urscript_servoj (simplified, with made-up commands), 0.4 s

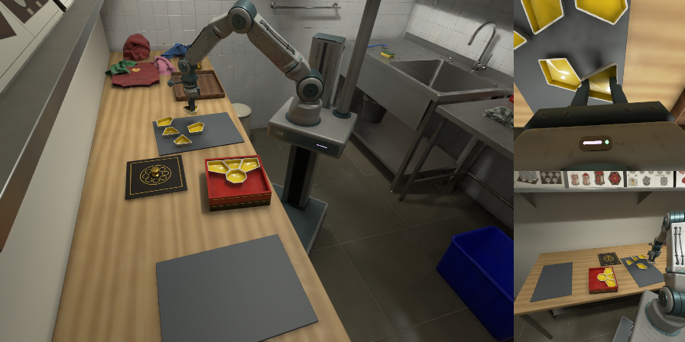R joints 67 45 -14 94 14 42 -46, 181 -540 85, -1 0 -100, -66 -75 1, 37. Torso joints 602. Base. Camera 1237 287 802, -71 -30 -64, -44 90 6
servoj([1.1728, 0.7936, -0.2433, 1.6421, 0.2365, 0.7333, -0.8067])
rq_move(169)
set_torso([0.602])
set_base([0.000, 0.000, 0.0000])

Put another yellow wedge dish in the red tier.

servoj([1.0200, 0.6300, -0.1870, 1.8314, 0.1536, 0.6984, -0.8638])
rq_move(158)
set_base([0.000, 0.000, 0.0001])
